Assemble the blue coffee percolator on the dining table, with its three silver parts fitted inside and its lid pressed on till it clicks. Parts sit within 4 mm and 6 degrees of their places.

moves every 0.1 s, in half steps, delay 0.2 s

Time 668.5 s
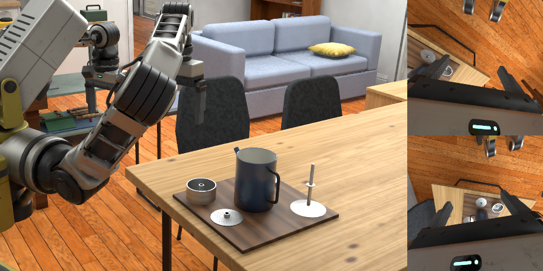C521 R488592515500600500417500555110e479558446 L439611569500600500416500555110e373568596

hold
R500496500 L500496500
R500484500e500484500 L500484500e500484500
R500468500e500466500 L500466500e500466500
R500454500e500456500 L500454500e500456500
R500446500e499454503 L500448500e501454497
R500452500e499456503 L500452500e501456497
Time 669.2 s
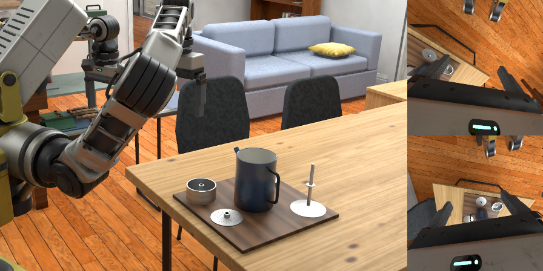C521 R488587515500600500417500555110e479554447 L439606569500600500416500555110e373564596

R500460500e500460500 L500458500e500458500
R500462500e500460500 L500462500e500460500
R500460500e500460500 L500460500e500460500
R500460500e500460500 L500460500e500460500
R500466500e501462497 L500466500e501462502
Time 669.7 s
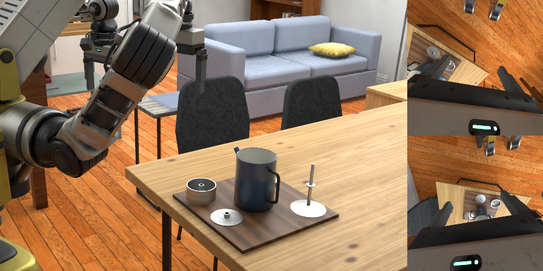C521 R488574515500600500417500555110e479542447 L439594569500600500416500555110e373552595

R500480500e503470497 L500482500e500472504
hold
L500500500
hold
hold
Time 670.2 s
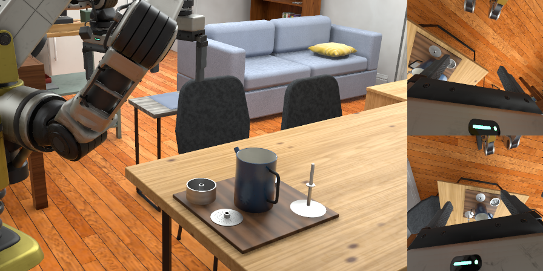C521 R488568515500600500417500555110e479534446 L439588569500600500416500555110e373544596

hold
R500500500 B500500498
B500500491
B500500480
B500500469
R501500497 B500500460
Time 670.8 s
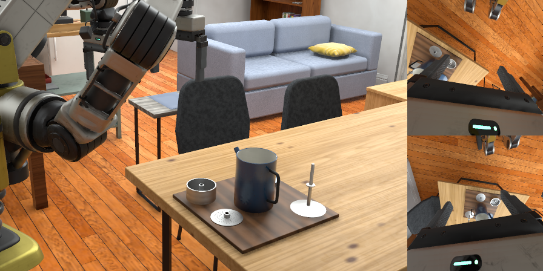C521 R488568514500600500417500556110e478534445 L440588568500600500417500556110e374544596

L502500499 B500500452
B500500444
B500500436
B500500431
L499500498 B500500427
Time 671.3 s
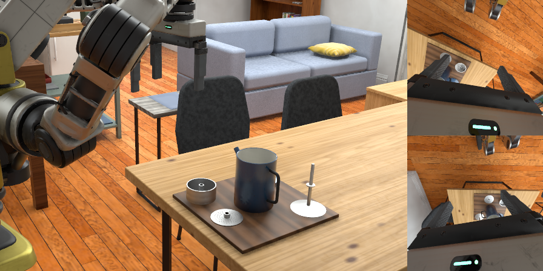C521 R489568497500600500427500569110e468534431 L451588559500600500427500568110e390544597

B500500424
R499500498 B500500422
B500500421
B500500422
B500500425
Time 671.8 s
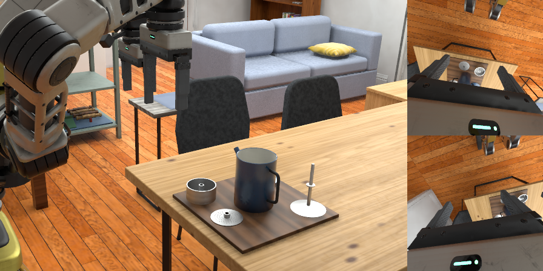C521 R484568469500600500450500586110e446534411 L464588539500600500449500586110e417544592

B500500430
B500500435
B500500441
B500500449
R501500502 B500500457
